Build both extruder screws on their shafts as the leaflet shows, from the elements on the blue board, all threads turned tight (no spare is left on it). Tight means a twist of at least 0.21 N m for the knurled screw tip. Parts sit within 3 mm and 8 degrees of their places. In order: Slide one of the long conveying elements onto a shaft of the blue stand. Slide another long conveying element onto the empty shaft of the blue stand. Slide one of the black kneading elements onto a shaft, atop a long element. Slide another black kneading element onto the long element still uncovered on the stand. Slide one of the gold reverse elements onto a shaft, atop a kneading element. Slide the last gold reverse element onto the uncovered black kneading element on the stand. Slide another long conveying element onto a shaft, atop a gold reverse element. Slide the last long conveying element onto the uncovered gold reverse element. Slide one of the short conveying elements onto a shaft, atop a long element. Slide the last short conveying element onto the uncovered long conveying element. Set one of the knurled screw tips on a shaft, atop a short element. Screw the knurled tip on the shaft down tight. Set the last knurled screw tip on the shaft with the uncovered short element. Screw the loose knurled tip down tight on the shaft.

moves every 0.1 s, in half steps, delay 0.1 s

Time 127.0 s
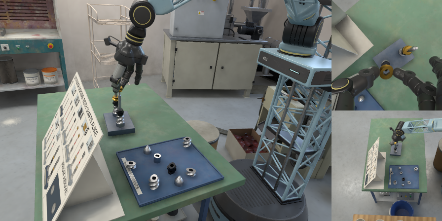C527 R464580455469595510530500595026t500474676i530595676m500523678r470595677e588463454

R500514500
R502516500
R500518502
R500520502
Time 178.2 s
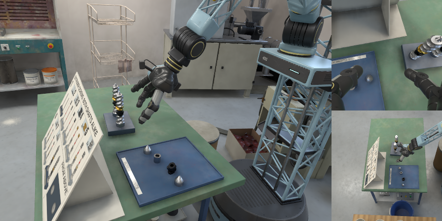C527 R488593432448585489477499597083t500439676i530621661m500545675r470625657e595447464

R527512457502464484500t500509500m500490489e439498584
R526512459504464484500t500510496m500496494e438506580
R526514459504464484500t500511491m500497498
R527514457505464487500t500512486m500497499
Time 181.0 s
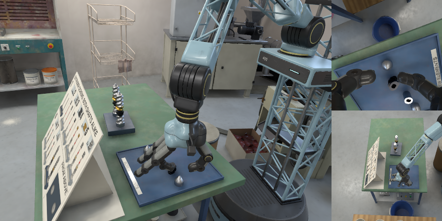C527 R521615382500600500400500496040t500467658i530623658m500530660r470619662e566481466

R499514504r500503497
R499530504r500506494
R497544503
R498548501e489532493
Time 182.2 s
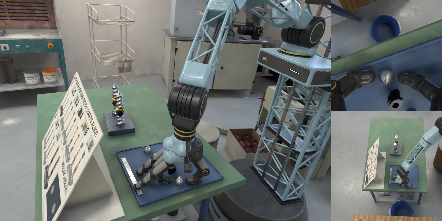C527 R521629383499600500400499496040t500467658i530623658m500530659r470622659e564489464

Rm500500501r500503497
R502506500t500504500m500497501
R502504500t500505500m500496501
R502502500
Rt500504500m500495500
Rt500503500m500495500
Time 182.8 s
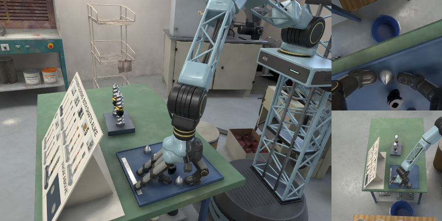C527 R520628383499600500400499496035t500471658i530623658m500529660r470621660e563489464

Rm500495500
Rt500503500m500496500
hold
Rt500499500m500499500
Rt500500499i500499500m500496499r500502498
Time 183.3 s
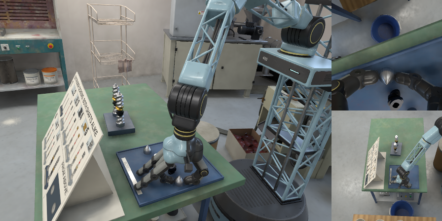C527 R521628383500600500400500496028t500473658i530623658m500524660r470621660e563489464

Rt500502498i500495504m500493497r500498502
R500502500t500503498i500492507m500493497r500493505
Rt500505498i500491507m500493497r500491507
R502500500i500491507
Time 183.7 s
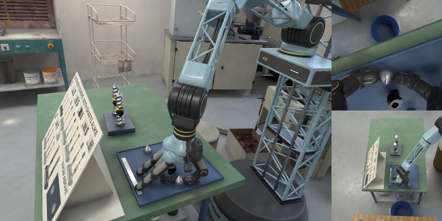C527 R520629383499600500400499496026t500473657i530619662m500522659r470619662e564489464

R504486501i500490507r500492506
R503468503501498496500i500492506m500493498r500492506
R494452509500492498500i500493505r500492505
R483448519500482498500t500503500i500494504m500495499r500493504
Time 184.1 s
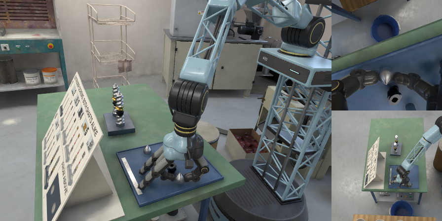C527 R520625383499600500400499495025t500474657i530611668m500522659r470611668e564487465

R473452528500472498500i500498501m500496499r500496502
R470462532500464498500t500503499m500495498r500495503
R467470533500462498500i500499500m500494497r500494503
R467474535500462500500t500505498i500496502m500493497r500494503
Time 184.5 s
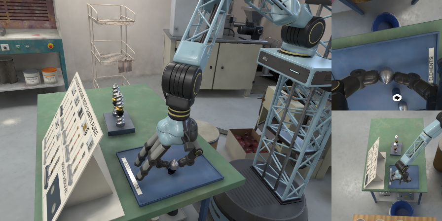C527 R515616389499600500403499474026t500474658i530607670m500522660r470604672e562482471

R464474537500462500500i500494503r500495502e477498546
R464476539500462500500i500494503r500495502
R462478536500462498500i500494503r500495502
R465478535500460498500i500494503
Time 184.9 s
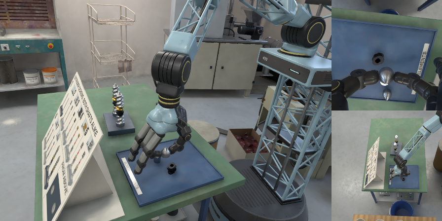C527 R508611396499600500414499449025t500474658i530601673m500522660r470597675e558481480

R464478537500460500500
R464478537500462500500
R464478539500462500500t500504499i500497501
R464478537500462500500
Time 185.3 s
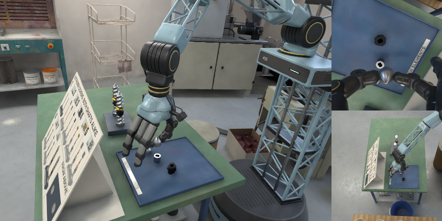C527 R500607403500600500431500427025t500474658i530596676m500522660r470595676e555481488

R464478537500462500500
R464478539500462498500
R464478537500462498500i500501500
R464478537500462500500i500501499e486508540
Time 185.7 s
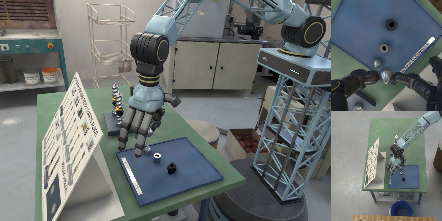C527 R493602411500600500454500411025t500474658i530594677m500522660r470595676e552481495

R466478537500462500500i500502499r500501500
R464480539500462500500t500503498m500494497r500502499
R462480538500462500500
R465478535500462500500t500503499i500502499r500502499
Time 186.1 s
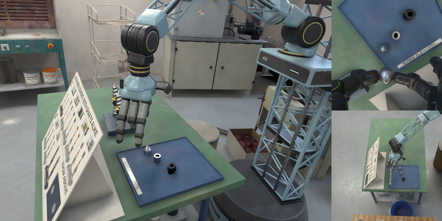C527 R485598418500600500480500402025t500474658i530596676m500522660r470596676e549482503

R464478537500462500500t500504499m500493497r500501500
R464478537500462500500i500501500r500499500
R464478539500462500500i500499501r500498501
R464478537500460500500i500498501r500498501
